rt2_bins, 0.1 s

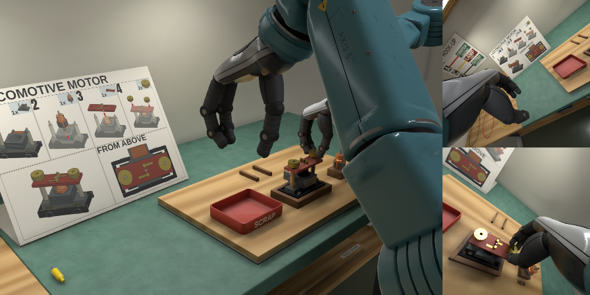R 506 -30 115, 0 0 -100, 93 -36 0, 17, tips 15 30 124, 24 62 125, 5 61 125. L 406 395 282, 0 0 -100, -100 0 0, 42, tips 15 -19 125, 23 -75 126, 6 -76 126. Base. Camera 114 822 472, 57 -74 -36, -79 -61 1

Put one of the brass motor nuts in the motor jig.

0 128 128 128 128 128 139 250 128 128 128 128 128 128 128 128 128 128 128 128 128 128 128 144 128 128 128 128 128 128 128 128 128 128 128 128
